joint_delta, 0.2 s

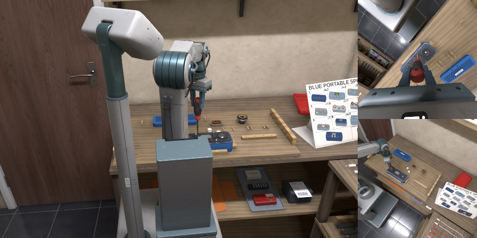R joints 14 -11 -5 115 -2 75 26, 356 -113 267, 0 -2 -100, 70 71 -1, 31. Torso joints 412. Base. Camera -734 58 820, 87 -7 -49, -10 -99 -2

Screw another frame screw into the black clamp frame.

R464497468502497496210469
